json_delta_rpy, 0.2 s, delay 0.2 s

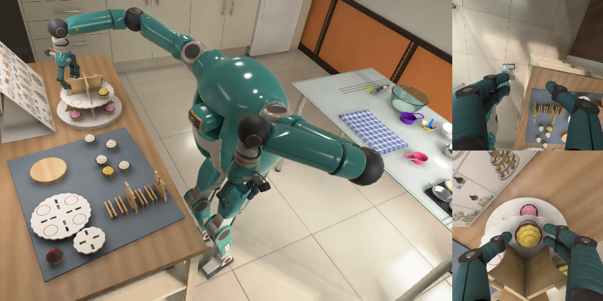R 450 -566 128, 0 0 -100, -73 -69 0, 51, tips 0 -35 145, 12 33 146, -12 34 146. L 298 380 288, 1 1 -100, 100 1 1, 60, tips 0 39 145, 12 -38 146, -12 -37 146. Base. Camera 721 754 981, -50 -53 -69, -80 58 13

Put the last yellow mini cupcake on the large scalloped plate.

{"right": {"position": {"x": -0.1, "y": 8.1, "z": 40.5}, "rotation": {"roll": 0.0, "pitch": -0.1, "yaw": 1.0}, "grip": 0.44, "thumb": {"thumb_x": 0.0, "thumb_y": -2.7, "thumb_z": 0.0}, "index": {"index_x": 0.0, "index_y": 2.7, "index_z": 0.0}, "middle": {"middle_x": 0.0, "middle_y": 1.7, "middle_z": 0.0}}, "left": {"grip": 0.48}}
